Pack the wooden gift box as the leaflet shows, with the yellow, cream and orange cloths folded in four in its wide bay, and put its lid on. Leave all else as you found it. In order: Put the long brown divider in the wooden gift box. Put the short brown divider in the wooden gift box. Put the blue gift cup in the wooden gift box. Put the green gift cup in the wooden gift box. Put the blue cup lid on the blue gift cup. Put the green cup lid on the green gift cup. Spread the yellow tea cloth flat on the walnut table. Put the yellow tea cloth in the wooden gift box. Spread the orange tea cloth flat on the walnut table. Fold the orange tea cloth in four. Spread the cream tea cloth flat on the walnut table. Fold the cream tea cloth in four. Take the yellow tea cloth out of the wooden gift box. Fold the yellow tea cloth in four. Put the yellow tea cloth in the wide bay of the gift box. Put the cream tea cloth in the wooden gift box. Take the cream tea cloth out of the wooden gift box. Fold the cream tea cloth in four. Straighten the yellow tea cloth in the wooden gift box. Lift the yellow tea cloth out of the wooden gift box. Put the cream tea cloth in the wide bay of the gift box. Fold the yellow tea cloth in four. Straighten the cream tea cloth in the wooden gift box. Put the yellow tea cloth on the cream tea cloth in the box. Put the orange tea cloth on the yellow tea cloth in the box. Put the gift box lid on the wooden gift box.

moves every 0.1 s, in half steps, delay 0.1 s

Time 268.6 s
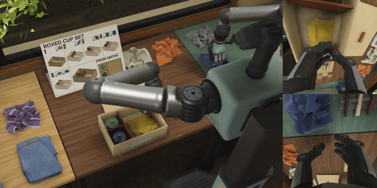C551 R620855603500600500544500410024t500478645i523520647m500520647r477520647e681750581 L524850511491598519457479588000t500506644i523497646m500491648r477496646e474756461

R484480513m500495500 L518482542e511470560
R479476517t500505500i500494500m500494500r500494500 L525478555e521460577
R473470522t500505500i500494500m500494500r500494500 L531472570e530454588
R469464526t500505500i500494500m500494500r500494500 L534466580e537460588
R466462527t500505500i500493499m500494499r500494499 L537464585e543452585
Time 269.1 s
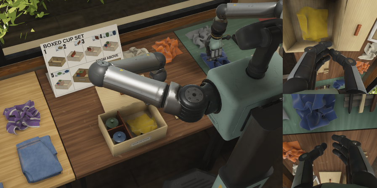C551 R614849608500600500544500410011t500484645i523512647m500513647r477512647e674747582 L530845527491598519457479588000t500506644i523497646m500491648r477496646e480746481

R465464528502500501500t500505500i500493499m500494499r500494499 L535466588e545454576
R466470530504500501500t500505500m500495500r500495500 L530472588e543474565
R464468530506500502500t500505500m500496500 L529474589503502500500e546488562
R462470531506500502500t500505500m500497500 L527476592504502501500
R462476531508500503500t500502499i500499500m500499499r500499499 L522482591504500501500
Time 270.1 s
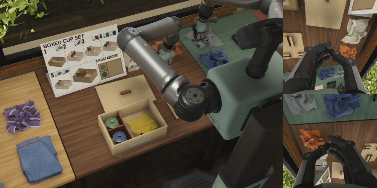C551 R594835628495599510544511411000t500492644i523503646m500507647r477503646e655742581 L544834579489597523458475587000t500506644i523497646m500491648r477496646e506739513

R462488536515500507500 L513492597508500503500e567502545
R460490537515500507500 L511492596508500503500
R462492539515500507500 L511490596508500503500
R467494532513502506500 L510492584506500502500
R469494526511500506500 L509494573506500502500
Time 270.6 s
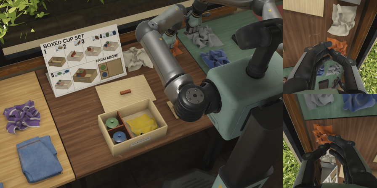C551 R583833639489597523542525413000t500492644i523503646m500507647r477503646e647743580 L547832606487595527459470586000t500506644i523497646m500491648r477496646e526741524

R474494523511500506500 L506494561
R481494518509500505500 L506494548503500502500
R484494513508500503500 L504496537503500502500
R489496507 L503496522504500501500
R493498502 L501496508
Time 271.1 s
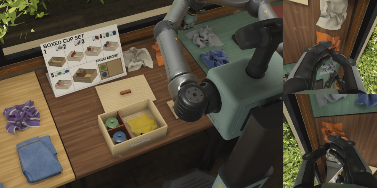C551 R577832646486594530541533415000t500492644i523503646m500507647r477503646e644744579 L549832620485594529459467585000t500506644i523497646m500491648r477496646e540744529

R497496498502500501500
L498498496
hold
hold
hold
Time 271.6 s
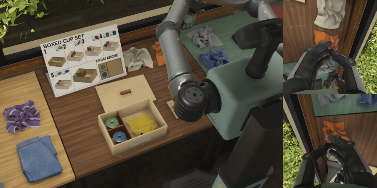C551 R576831646485594531541534415000t500492644i523503646m500507647r477503646e644744579 L549831622485594531459466585000t500506644i523497646m500491648r477496646e541745530

hold
L498498493
L497498490
hold
hold
R501498496
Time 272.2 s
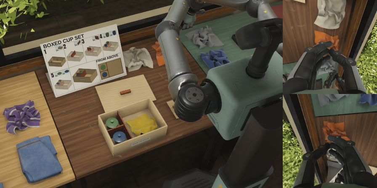C551 R576831646485594531541534415000t500492644i523503646m500507647r477503646e644744579 L549831622485594531459466585000t500506644i523497646m500491648r477496646e540745529

hold
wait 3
R501500496 L498502496
R501510496e487512497 L498510496e510524503
R501522496e487526497 L501522496e510536503
R500532497e487538497 L499534494m500503498e509542502
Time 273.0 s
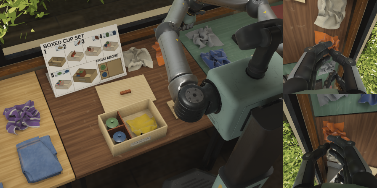C551 R576834646485594531541534415000t500492644i523503646m500507647r477503646e644746579 L549834622485594531459466585000t500506644i523497646m500491648r477496646e540748530

R500544497e487546497 L498544496e509546502
R500546497e488548499 L498546496e510550500
R501540496e491546498 L501540496e509548502
R501538496e491548498 L501538496e509548502
R501542496e490550497 L499542494m500504499e509550502
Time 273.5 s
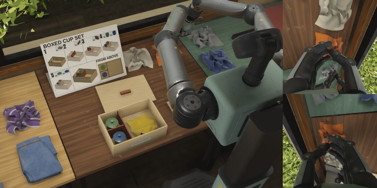C551 R576847646485594531541534415000t500492644i523503646m500507647r477503646e643758579 L549847622485594531459466585000t500505644i523497646m500491647r477496646e541760530

R500542497e490550497 L499542494e509550502
R500540497e490550497 L498540496e509550502
R501540496e491550498 L498540496e509550502
R501542496e491550498 L501544496e509552502
R501542496e490550497 L501542496e509552502
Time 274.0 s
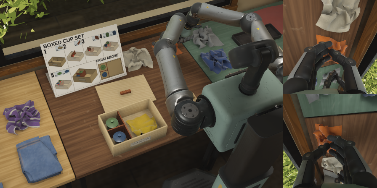C551 R576859646485594531541534415000t500492644i523503646m500507647r477503646e643770579 L549859622485594531459466585000t500505644i523497646m500491648r477496646e541772530

R500544497e490552497 L499544494e509552502
R500540497e490550497 L498542496e509550502
R500540497e490548497 L498540496e509550502
R500540497e491548498 L501540496e509550502
R501536496e491546498 L501536496e509546502
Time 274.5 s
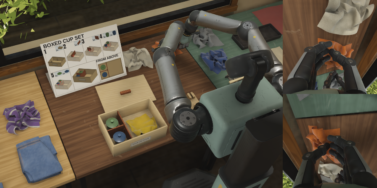C551 R576871646485594531541534415000t500492644i523503646m500507647r477503646e643783579 L549871621485594531459466585000t500505644i523497646m500491648r477496646e541785530

R501524496e492536497 L498524496e507536501
R501514496e491524498 L499514494e507524501
Le509512502
hold
hold
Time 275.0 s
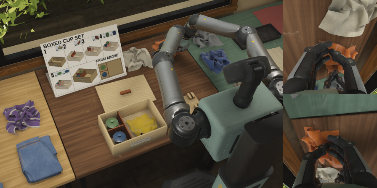C551 R576875646485594531541534415000t500492644i523503646m500507647r477503646e644787579 L549875621485594531459466585000t500505644i523497646m500491648r477496646e540789529

hold
hold
R503504500 L500504497
R504510501 L498510496
R505516504 L498516496
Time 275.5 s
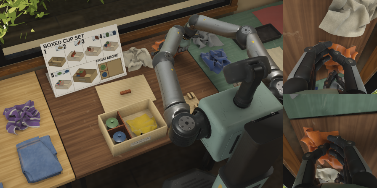C551 R577876646485594531541534415000t500492644i523503646m500507647r477503646e643788579 L549876622485594531459466585000t500505644i523497646m500491648r477496646e541790530

R503518505 L498520496
R505520504t500505498i500498499m500495498r500498499 L501520496
R508520503t500507497i500497499r500497499 L501518496
R506516502 L500514497t500497498i500502499r500501499
R503510502 L498510496t500493497i500503499m500506498r500503499
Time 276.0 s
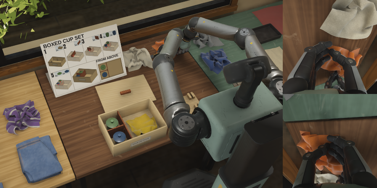C551 R578882648485594531541534415000t500493644i523501646m500506647r477500645e643791579 L549882622485594531459466585000t500505644i523497646m500491648r477496646e541793530

Rm500495498 L498504496
L498502496m500507497
hold
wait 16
R502504494 L501500493
R506504489 L500500490
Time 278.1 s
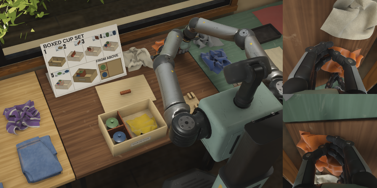C551 R578882649485594531541534416000t500493644i523500645m500506646r477500645e643792579 L549882621485594531459466585000t500504644i523500645m500492647r477499645e541793530

R508502486 L503500487
R510502480 L505500484
R511502476 L505500481
R514502473 L505500478
R514502473 L506500477
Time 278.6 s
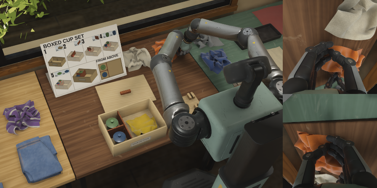C551 R580882645485594531541535416000t500493644i523500645m500506646r477500645e649790581 L550882618485594531459466585000t500504644i523500645m500492647r477499645e536792529

R514502473 L507500478
R514502473 L507500478
R514502473 L506500479
R515502471 L506500479
R515502471 L505500478
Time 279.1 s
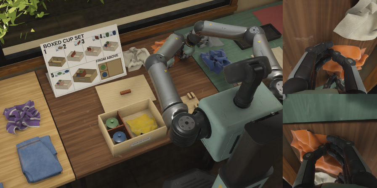C551 R584882638485594531541535416000t500493644i523500645m500506646r477500645e656789582 L552882613485594531459466585000t500504644i523500645m500492647r477499645e531790527

R514502473 L506502477
R514502473 L507502478
R514502473 L506500479m500506498
R514502473 L506500479
R514502473 L506502479
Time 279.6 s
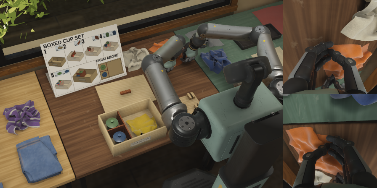C551 R587882632485594531541534415000t500493644i523500645m500506646r477500645e662788582 L553882607485594531459466585000t500504644i523500645m500492647r477499645e527789526

R514502473 L505502478
R514502473 L506502477
R514502473 L506502477
R514502473 L507502478
R514502473 L506502479
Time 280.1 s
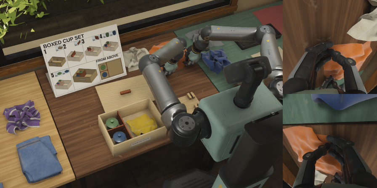C551 R591883625485594531541534415000t500493644i523500645m500506646r477500645e668788582 L555882602485594531459465585000t500504644i523500645m500492647r477499645e524789524

R517502472 L506502479
R515502474 L505502478
R514502473 L507502478
R514502473 L507502478
R514502473 L506502477
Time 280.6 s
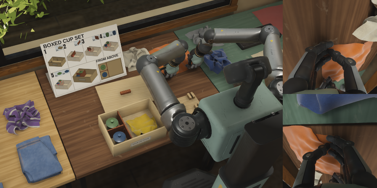C551 R595883618485594531541534415000t500493644i523500645m500506646r477500645e673788582 L557882597485594531459465585000t500504644i523500645m500492647r477499645e522788523

R514502473 L505502478
R514502473e508496499 L506502479
R514502473501500498500 L506502479
R513502474 L506502479
R512502479 L505502481
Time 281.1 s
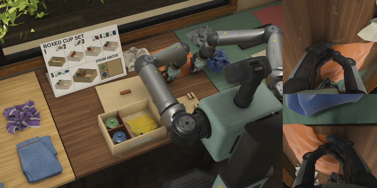C551 R598883612485594531541535416000t500493644i523500645m500506646r477500645e676787581 L559882592485594531459465584000t500504644i523500645m500492647r477499645e520788522

R509502482 L504502485
R508502483 L501502488
R507502488 L500502490
R505502491 L502502491
R502502494
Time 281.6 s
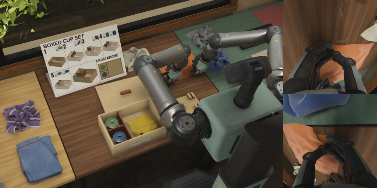C551 R600883609485594531541535416000t500493644i523500645m500506646r477500645e678787581 L560882589485594531459465585000t500504644i523500645m500492647r477499645e519788521

hold
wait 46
R503502492 L499502494
R505502491 L500502490
R506502487 L500502487
R508502483 L501502483
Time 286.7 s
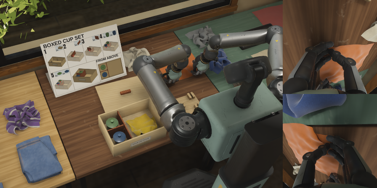C551 R601883607485594531541535416000t500493644i523500645m500506646r477500645e679787581 L560882588485594531459465585000t500504644i523500645m500492647r477499645e518788521

R509502479 L500502477
R510502477 L498502473
R511502476 L497502475
R511502476 L500502474
R510502477 L501502473
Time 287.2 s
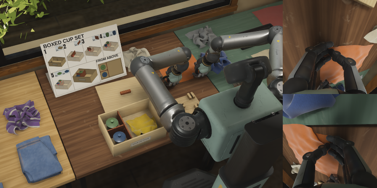C551 R603883602485594531541535416000t500493644i523500645m500506646r477500645e681787581 L560882582485594531459465584000t500504644i523500645m500492647r477499645e515788519

R510504477 L501502473
R511504476 L501502476
R511502476 L501502476e497496498
R511502476e503496500 L503502474e500488497
R511504476 L504502475e503486500
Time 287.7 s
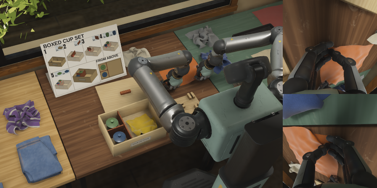C551 R606883597485594531541535416000t500493644i523500645m500506646r477500645e683786580 L560882575485594531459465584000t500504644i523500645m500492647r477499645e513786518

R511504476 L505502474e504486501
R511502476 L505502474e503486500
R511502476 L504504475
R509502476 L507504475
R509502476 L508502473
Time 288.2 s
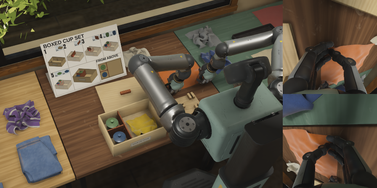C551 R608883591485594531541535416000t500493644i523500645m500505646r477500645e685786580 L562882569485594531459465584000t500505644i523500645m500492647r477499645e513783518

R510504475 L507502475
R510504477 L507502478e506494502
R508502481 L506502479e506488502
R506502482 L505502484e506488502
R505504484 L504504485e510484503
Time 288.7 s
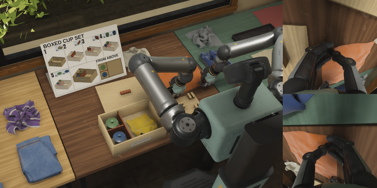C551 R610883586485594531541535415000t500493644i523500645m500505646r477500645e686786580 L564882564485594531459465584000t500504644i523500645m500492647r477499645e514781518

R504504488 L504504488e506492502
R505502491 L502502491
hold
hold
hold
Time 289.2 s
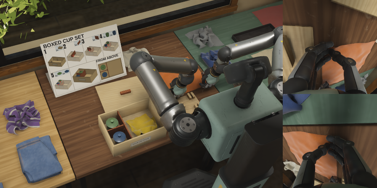C551 R611883584485594531541534415000t500492644i523500645m500505646r477500645e686786580 L564882562485594531459465584000t500505644i523500645m500492647r477499645e515779518

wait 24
R500498497r500501500 L500498497r500499500
R500492497t500500499i500506501m500502500r500507501 L500492497t500501499i500494501m500500499r500493501
R498486499t500487501i500519502m500514501r500520503 L497486500t500515501i500481502m500488500r500481502
R499480502t500477501i500527501m500521500r500527502 L496480502498500499500t500522501i500473501m500485499r500475501
R496478505498500499500t500477501i500521500r500521501 L496480505497500498500t500526501i500479501m500481500r500481501
R494480508494500498500i500517500m500515500r500516500 L497480510497500498500i500483500m500486500r500485500
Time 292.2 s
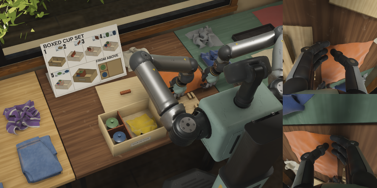C551 R611880585486594531541534415022t500480645i523518647m500520647r477519647e686784579 L564879562486594530459467585018t500517645i523482647m500481647r477481647e514776517

R492486514492500497500i500509500 L495486516492500497500t500511500i500491500m500491500
R492492519491500495500 L494492521491500495500
R491494521491500495500 L494496521491500495500
R490494520491500495500 L491496521491500495500r500499500
R490496520489500494500 L491496521491500495500r500499500
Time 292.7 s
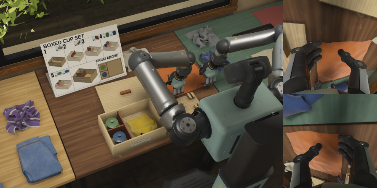C551 R609877590489597523542525413044t500468645i523530647m500530647r477530647e684782579 L563877567489597523458475587044t500532645i523470647m500470647r477470647e514776517

R490496520489500494500 L491496521491500495500
R490496520491500495500 L493496522491500495500
R491496521491500495500 L493496522489500494500
R491496521489500494500e468488502 L493496522489500494500
R490496520489500494500e466480501 L492496519491500495500
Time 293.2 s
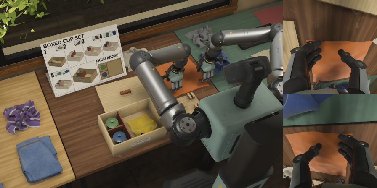C551 R606877596494599513543514411045t500468645i523530647m500530647r477530647e678781580 L561876574494599513457486589044t500532645i523470647m500469647r477470647e516777518

R490494520491500495500e466486501 L492496519491500495500
R490494520491500495500e466488501 L492496519491500495500
R491496521491500495500 L493496522491500495500
R491496521491500495500 L493496522491500495500
R491500518491500495500 L492500519491502495500
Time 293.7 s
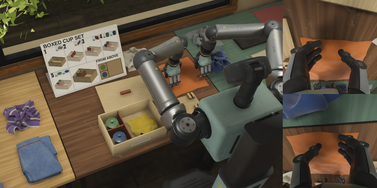C551 R604876602499600503544504410045t500468645i523530647m500530647r477530647e670778581 L559875580498600503456496590044t500532645i523470647m500469647r477470647e520778521

R491504518492500497500 L491504518492500497500
R492508514495500496500 L492508514496500499500
R493510509 L494510511498500499500
R493512505 L495512506
R495512503500500500500 L495512503500500500500
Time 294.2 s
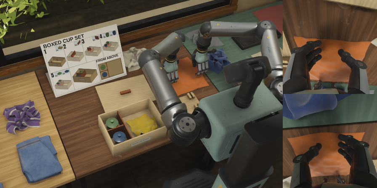C551 R602878607502600498543497410045t500468645i523530647m500530647r477530647e663780581 L557877585501600498457503590044t500532645i523470647m500469647r477470647e525781523

R496510502 L496510502
R499506502 L497508500
R500502500
hold
hold
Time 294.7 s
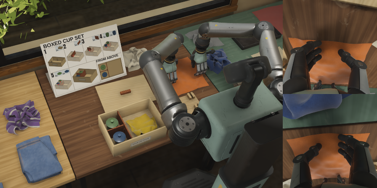C551 R601880608502600498544497410045t500468645i523530647m500530647r477530647e662781581 L556880586501600498457503590044t500532645i523470647m500469647r477470647e525782524

hold
L498498499
R500502497 L498502499
R498508499 L500506497
R498512499 L501510496
R498512499 L500512497
R500510500 L500510497
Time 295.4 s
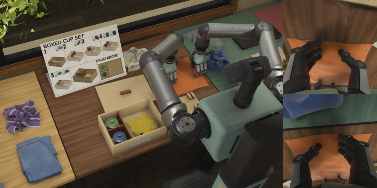C551 R601882608502600498544497410045t500468645i523530647m500530647r477530647e662782581 L556881586501600498457503590044t500532645i523470647m500469647r477470647e525783524

hold
hold
Rt500501501i500498500m500498500r500497500 Lt500498500i500502500m500502500r500502500
Rt500504501i500495500m500494500r500494500 Lt500495500i500505500m500505500r500505500
hold
Rt500505500i500495500m500494500r500494500 Lt500495500i500505500m500505500r500505500
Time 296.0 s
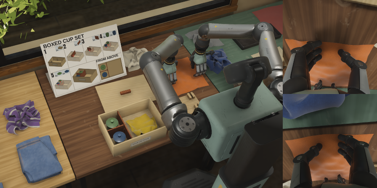C551 R600882608501600499544499410039t500471645i523528647m500528647r477527647e662782581 L556882586501600498457502590040t500530645i523472647m500472647r477472647e526784524

R501508496t500505500i500495500m500494500r500494500 Lt500495500i500505500m500505500r500505500
Rt500505500i500495500m500494500r500494500 Lt500495500i500505500m500505500r500505500
Rt500505500i500495500m500494500r500494500 Lt500495500i500505500m500505500r500505500
Rt500505500i500495500m500494500r500494500 Lt500495500i500505500m500505500r500505500
Rt500505500i500495500m500494500r500494500 Lt500495500i500505500m500505500r500505500
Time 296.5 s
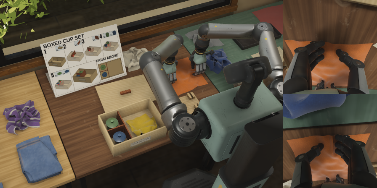C551 R600882609501600499544499410027t500475645i523521647m500519647r477519647e662782581 L556882586501600498457502590028t500524645i523479647m500479647r477479647e525784524

Ri500495500m500494500r500494500 Lt500495500i500505500m500505500r500505500
Rt500504500i500495500m500494500r500494500 Lt500495500i500505500m500505500r500505500
Rt500504500i500495500m500494500r500494500 Lt500495500i500505500m500505500r500505500
Rt500504500i500495500m500494499r500494499 Lt500495500i500505500m500505500r500505500
Rt500504501i500495500m500494500r500494500 Lt500495500i500506500m500505500r500505500
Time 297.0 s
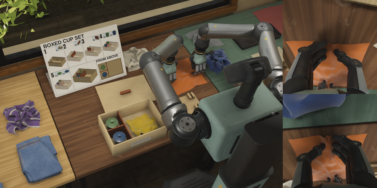C551 R600882608501600498544498410014t500480644i523514647m500511647r477511647e662782581 L556882586501600498457502590014t500518645i523486647m500486647r477486647e526784524

Rt500504501i500495500m500495500r500495500 Lt500495500i500506500m500505500r500505500
Ri500495500m500495500r500495500 Lt500495500i500506500m500506500r500505500
Rt500504500i500495500m500494500r500494500 Lt500496500i500506500m500506500r500505500
Rt500499500i500495500m500494500r500494500 Lt500496501i500506500m500506500r500505500
Ri500495500m500494499 Lt500496501i500506500m500506500r500506500
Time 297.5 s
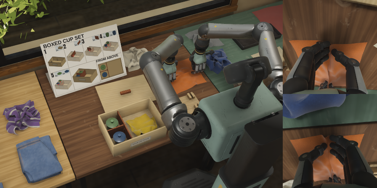C551 R600882608501600498544498410004t500484645i523507647m500506647r477504647e662782581 L556882586501600498457502590001t500512645i523494647m500493647r477493647e526784524

Ri500495500m500499499 Lt500495500i500506500m500506500r500506500
R501508498t500502500i500500499m500497499 Lt500494500m500504499
Rt500505499i500499499m500496499r500498499 Lt500495498i500503499m500505498r500502499
Rt500508498i500498499m500494498r500496498 Lt500491496i500504498m500508497r500503498
Ri500498499 Lt500489495i500505498m500510496r500504498
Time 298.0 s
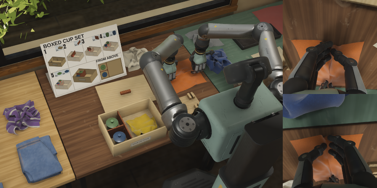C551 R600882608501600498544498410003t500483645i523503646m500505647r477500647e661782581 L556882586501600498457502590000t500510646i523500647m500493648r477499647e526784524

hold
Rt500507498i500499499 Li500502499
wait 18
R501504498 L500502497
R501500498 L500496497
R501494498m500493497 L500490497
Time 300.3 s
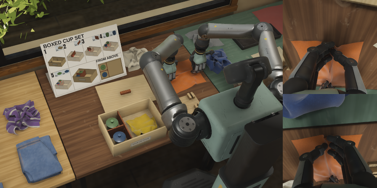C551 R600882608501600498544497410002t500485644i523501645m500505647r477498646e661782581 L556882586501600498457502590000t500510646i523504645m500493648r477502645e526784524

R501486498i500499500r500498499 L500484497
R501478498 L500478497
R500472497t500505498 L498472499
R500472497 L498472499
R500474500 L498474499
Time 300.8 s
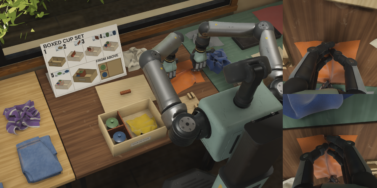C551 R601877608501600498544497410000t500487644i523500645m500505647r477497645e662779581 L556877586501600498457502590000t500509646i523504645m500493649r477502645e525780524

R500474500e492482497 L498474499
R500474500e491478495 L498474499
R498474499e491476495 L498474499e510480497
R498472499e492478494 L498474499e511476499
R498474499e491482495 L498474499e511478499
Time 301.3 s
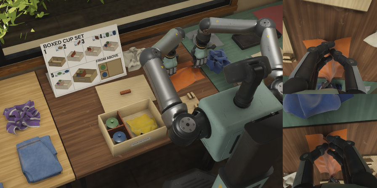C551 R600871609501600498543497410000t500487644i523500645m500505647r477497645e662773580 L556870586501600498457502590000t500509646i523504645m500493649r477502645e526775523

R500474500 L498474499e511478499
R500474500 L498474499
R498474499 L498474499
R498474499 L498474499
R497472500e489482494 L498474499
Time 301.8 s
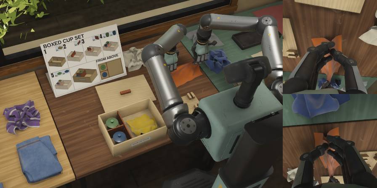C551 R600864609501600498543497410000t500487644i523500645m500505647r477497645e662769578 L555863587501600498457502590000t500509646i523504645m500493649r477502645e527769522

R497472500e486476492 L500474500
R500474500e489478491 L500474500e513484500
R500476500e492484494 L498476499e514480498
R500480500 L498478499e511484499
R498482499 L498484499e510490500
